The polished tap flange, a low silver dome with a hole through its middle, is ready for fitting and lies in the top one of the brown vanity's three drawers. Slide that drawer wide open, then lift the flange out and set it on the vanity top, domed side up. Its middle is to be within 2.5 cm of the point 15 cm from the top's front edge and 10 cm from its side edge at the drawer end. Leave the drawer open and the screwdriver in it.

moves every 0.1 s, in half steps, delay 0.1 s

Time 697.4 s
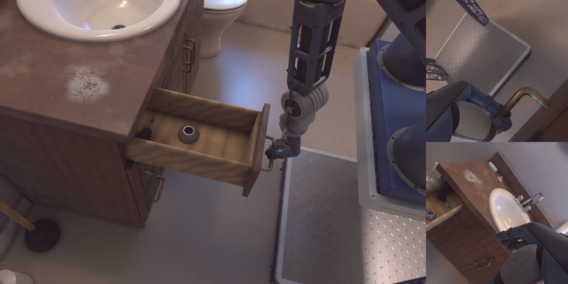C558 R559589406500600500403500523081t513490603i518589604m503590605r489590602e650500381 L554676350447584512418445518000t513465604i519456606m504459603r489457602e551542362

L504496499
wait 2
L503494501t501487495i498511496m500501500r500502499
L504494499t500501500i500501500m500501500r500501500
L504492499t500502500i500498500m500498500r500498500
L504492499t500503500i501495501m500496500r500496500
L504492499t500510500i500488499m500489501r500487500
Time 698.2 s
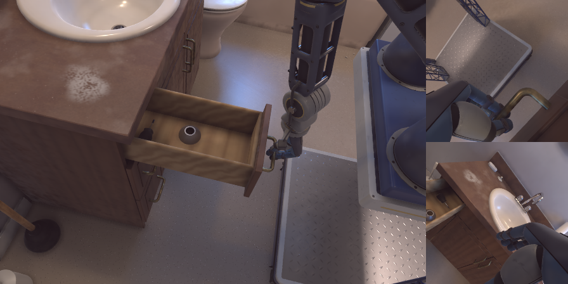C558 R559589406500600500403500523081t513490603i518589604m503590605r489590602e650500381 L554675350447584512418445518000t513468604i519454607m504458604r489455603e551542362

L506490498t500516500i499482499m500483500r501485499
L511480498t500512500i499489498m500484499r501487499
L517466496501498497500t500505500i499496499m500492500r500495500
L517444496502492492500m500499501
L512424497505484485500
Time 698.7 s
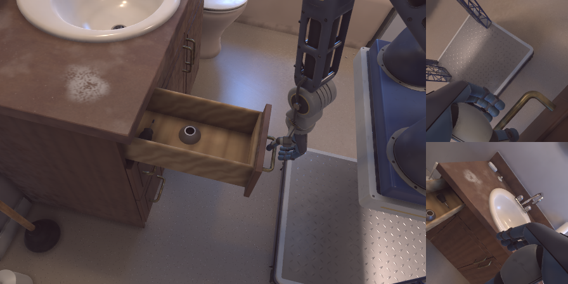C558 R559589406500600500403500523081t513490603i518589604m503590605r489590602e650500381 L557671350447584512418446518030t513482604i518439605m504439604r490439602e553537360

L502420499506476480500i500501500
L491426501506472477500e508446354
L485428503508472476500e515460369
L475434509510462472500e512478387
L458442516512448471500e502496403
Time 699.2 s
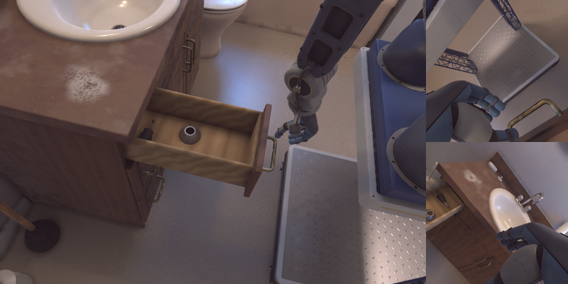C558 R559589406500600500403500523081t513490603i518589604m503590605r489590602e650500381 L557652350461592507408461497028t513481604i518440605m504440605r489440602e557521327

L442460524512440471500e486514428
R503498501 L430482529510434475500
L425496532510432479500
L427498531510432482500
L432500528509432485500
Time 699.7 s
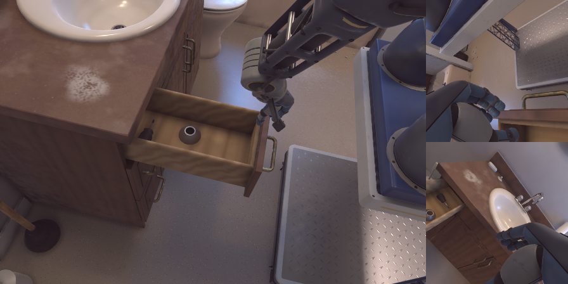C558 R559589406500600500403500523081t513490603i518589604m503590605r489590602e650500381 L542643356483598501418486445028t513481604i518441605m504440605r489440602e553525310

L438500526508430487500
L443498523508430490500
L449498521507430493500
L453498519507430496500
L457500518505430497500
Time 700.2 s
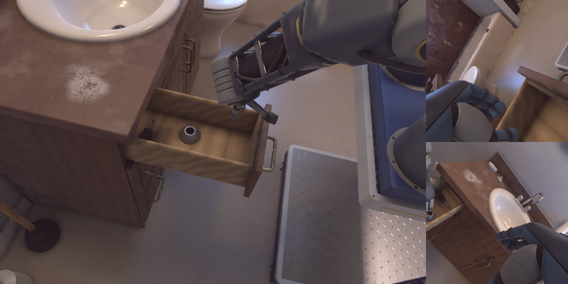C558 R559589406500600500403500523081t513490603i518589604m503590605r489590602e650500381 L525643363494600501467499406028t513481604i518441605m504440605r489440602e549531303

L459498517506430498500
L459498517506430498500
L459500517503430498500
L457502518503430498500e479562449
L454518518504430499500e466594444
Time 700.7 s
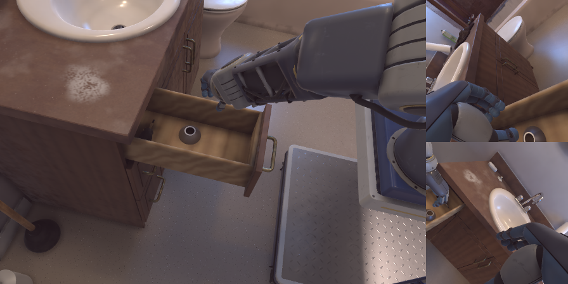C558 R559589406500600500403500523081t513490603i518589604m503590605r489590602e650500381 L514644368496600502532503405028t513481604i518441605m504440605r489440602e547538293

L450544516504430499500e453620461
L450566516504442499500e451626487
L457578514503458501500e457618504
L466576510499472503500e467600512
L477568508499482503500e477578515
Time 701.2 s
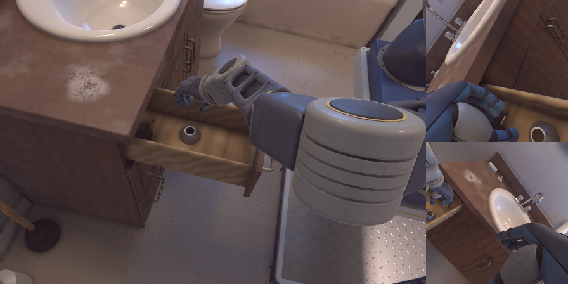C558 R559589406500600500403500523081t513490603i518589604m503590605r489590602e650500381 L501657372497600504577505436028t513481604i518441605m504440605r489440602e536566286

L483552504500488500500e486558512
L488536503500492500500
R502498499 L494520502
hold
hold
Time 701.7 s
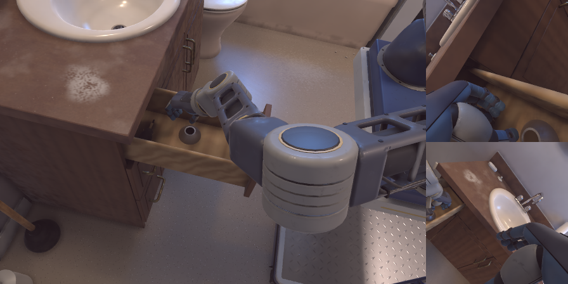C558 R559589406500600500403500523081t513490603i518589604m503590605r489590602e650500381 L496669373496600503584505445028t513481604i518441605m504440605r489440602e532580289

hold
hold
L498516501
L497534499
L497544499
L499540498e497544502
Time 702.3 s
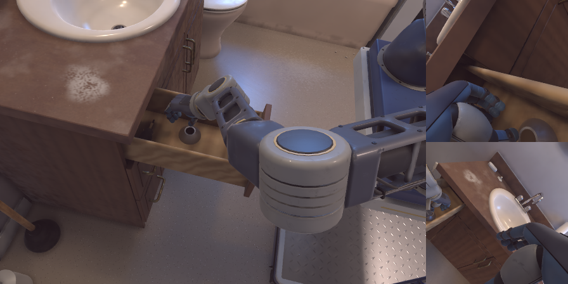C558 R559589406500600500403500523081t513490603i518589604m503590605r489590602e650500381 L496673373496600503583505445028t513481604i518441605m504440605r489440602e532583289

L500536500500498500500
L502528499
L503522501
L503516501
hold
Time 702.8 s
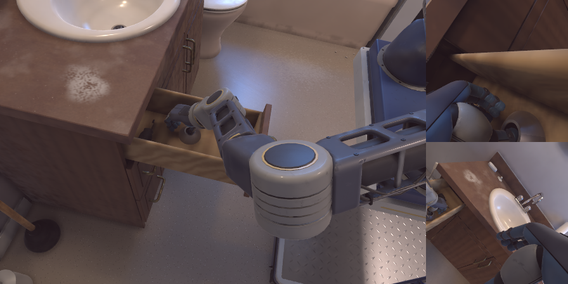C558 R559589406500600500403500523081t513490603i518589604m503590605r489590602e650500381 L495683373496600503584505446028t513481604i518441605m504440605r489440602e531591290

L500500500
hold
hold
Lt500496500i500504500m499505500r500506500
hold
Lt500496500i500504500m500505500r500506500
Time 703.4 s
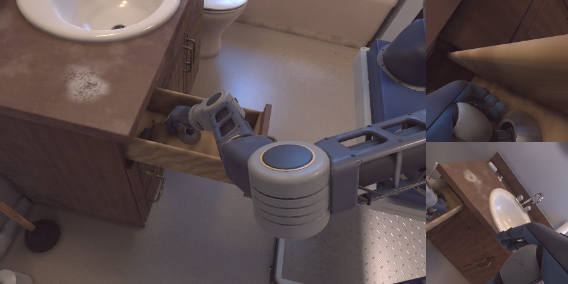C558 R559589406500600500403500523081t513490603i518589604m503590605r489590602e650500381 L495684373496600503584505446027t513480604i518441605m504441605r489441602e531592290

Lt500496500i500504500m500505500r500506500
Li500504500m500505500r500506500
Lt500497500i500504500m500505500r500506500
Lt500496500i500504500m500505500r500506500
Li500504500m500505500r500506500
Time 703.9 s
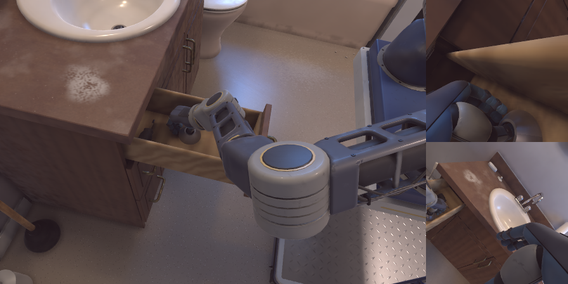C558 R559589406500600500403500523081t513490603i518589604m503590605r489590602e650500381 L495684373496600503584505446014t513475604i518448605m503449605r489451603e531592290

Lt500496500i500505500m500506500r500505499
Lt499496500i500505500m500506500
Lt499501500m500500499
Lt500496499i500502499m500501499r500502500
Lt501491497i500503498m500502498
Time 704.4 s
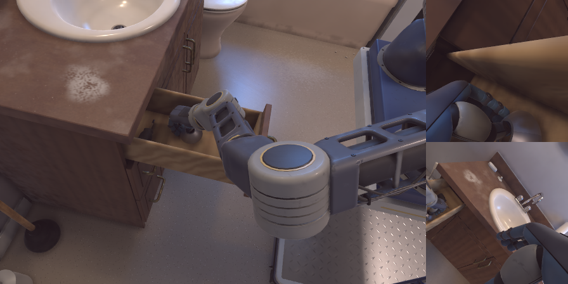C558 R559589406500600500403500523081t513490603i518589604m503590605r489590602e650500381 L495684373496600503584505446004t513471605i518454606m503456606r489457602e531592290

Lt502487495i500504497m500504498
Lt501490496
Lt501492497i499506498m501504498r500501500
Lm501504499
hold
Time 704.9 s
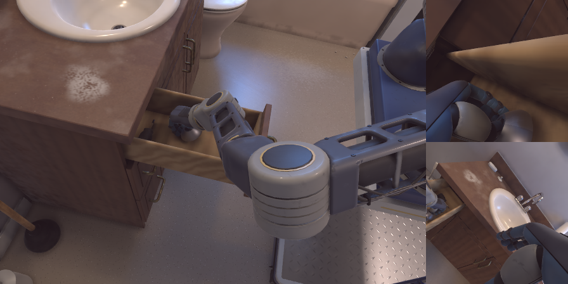C558 R559589406500600500403500523081t513490603i518589604m503590605r489590602e650500381 L495684373496600503584505446000t513466603i518455604m503456604r489459602e531592290

hold
L503482498
L506466494e504478488
L506448491499500503500
L507434488501498504500
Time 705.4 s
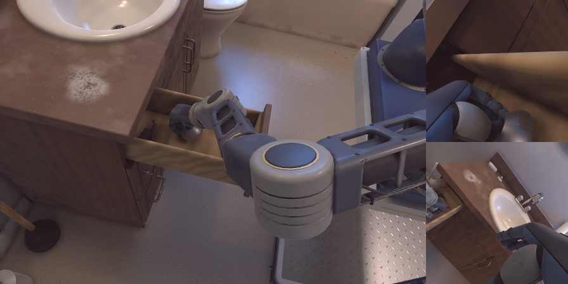C558 R559589406500600500403500523081t513490603i518589604m503590605r489590602e650499381 L496680373496600503584505446000t513467603i517455604m504457605r489460602e532590289

L507416488502496506500e512438478
L505404490503496508500e516432477
L503398491504494509500e519430481
L499396491503492512500e520434482
L491398494504490514500e521438484
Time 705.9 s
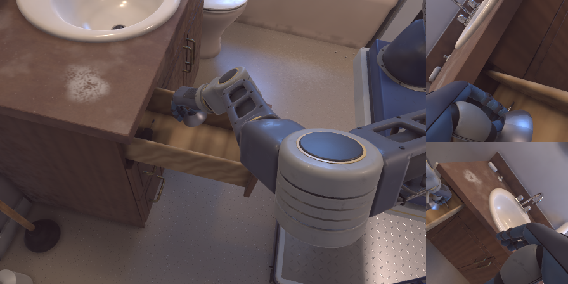C558 R559589406500600500403500523081t513490603i518589604m503590605r489590602e650500381 L497658370489599505585512449000t513467603i517455604m504457605r489460602e535574283

L481400496504490514500e521440491
L460410497504490517500e516454499
L441426500505488518500
L421450504505488518500
L407470508505490518500e484516520
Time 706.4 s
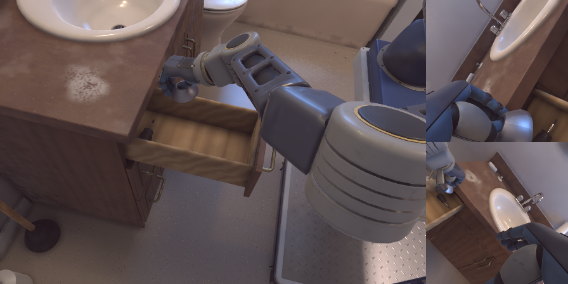C558 R559589406500600500403500523081t513490603i518589604m503590605r489590602e650500381 L488634369475597507587526458000t513467603i517455604m504457605r489460602e540560282

L401488509504490517500e476538522
L400496508505490516500
L400500508505492516500t500492498m500504498
L403500508504492517500e477542534
L408500510503492515500e478546536
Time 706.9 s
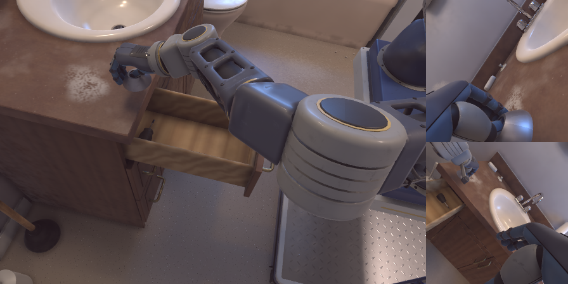C558 R559589406500600500403500523081t513490603i518589604m503590605r489590602e650500381 L461631371460591508586540467000t513467603i517455604m504458605r489460602e534567289

L416502507503492512500e478544540
L426506508504492509500t500491497i500506498m500504498r500501500e484540537
L438514507504494509500
L454520506
L466524506
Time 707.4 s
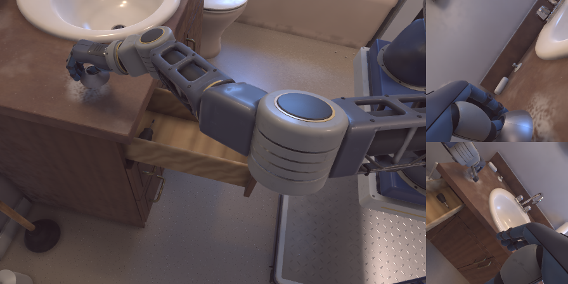C558 R559589406500600500403500523081t513490603i518589604m503590605r489590602e650500381 L439632373451587507583549475000t513467604i517455605m503458605r489460602e529578299

L477520505499500503500
L486514504
L496508501
L500500500
hold
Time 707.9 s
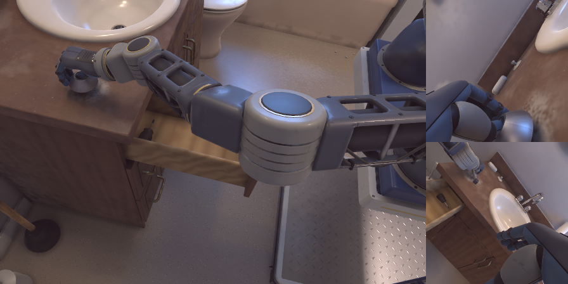C558 R559589406500600500403500523081t513490603i518589604m503590605r489590602e650500381 L432638374449586507582551475000t513467604i517456605m503458605r489461602e528584304

hold
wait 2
L502500499501498502500
L502502499503498505500
L503506501503500508500
L504506499503500508500
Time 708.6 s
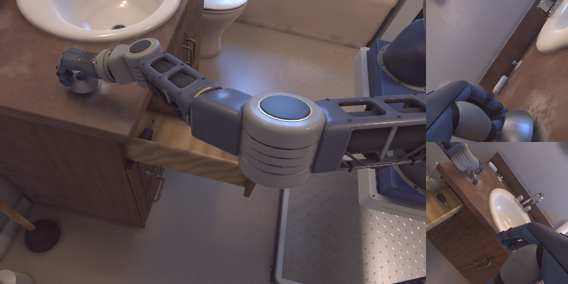C558 R559589406500600500403500523081t513490603i518589604m503590605r489590602e650500381 L432638374447584508581553476000t513467604i517456605m503458605r489461602e528585304

L502506499502500506500
L502506499
L502508499
L502508499
L502508499
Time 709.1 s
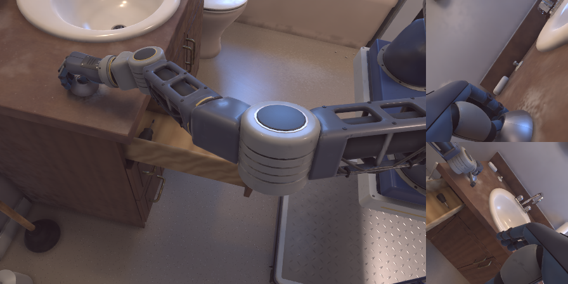C558 R559589406500600500403500523081t513490603i518589604m503590605r489590602e650500381 L432640374444582509579556476000t513467604i517456605m503458605r489461602e528588303

L502498499
Lm501505498r500501500
hold
hold
hold
hold
